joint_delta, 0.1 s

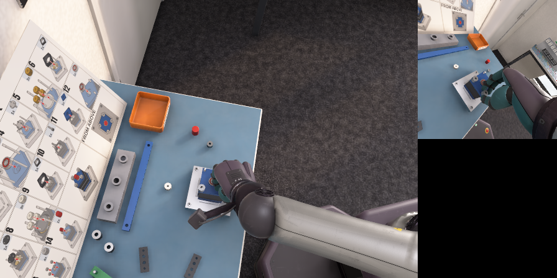R joints -35 27 -64 108 -13 44 74, 447 -213 106, 0 1 -100, 3 -100 -2, 7, tips 15 35 124, 24 58 125, 6 56 125, -10 40 61, -21 40 55. Torso joints 609. Base. Camera 584 14 925, -15 -40 -91, -97 24 6

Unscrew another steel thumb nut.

R554372563583437320259493t500508497i499497499m500498499r500500498l500500499 B500500500
